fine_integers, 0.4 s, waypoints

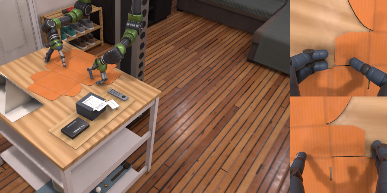R 590 -49 25, 32 15 -93, 19 -98 -9, 126, tips 0 -75 146, 12 74 147, -12 75 146. L 548 276 8, 36 -12 -92, 9 -98 16, 36, tips 0 28 129, 12 -26 131, -12 -25 130. Base. Camera 1501 1352 1051, -63 -45 -63, -62 78 6
58991,-4923,2510,-29631,-2584,-5138,12610,0,-7487,14558,1152,7367,14673,-1151,7504,14616,54776,27594,792,29432,1810,5413,3611,0,2752,12935,1152,-2607,13057,-1151,-2531,12966,0,0,0

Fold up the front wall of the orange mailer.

56607,-5253,2448,-29586,-2534,-5104,12610,0,-7483,14560,1151,7361,14675,-1151,7361,14675,52288,27184,672,29393,1842,5394,3682,0,2758,12928,1152,-2634,13067,-1151,-2737,13163,-2,-12,-2
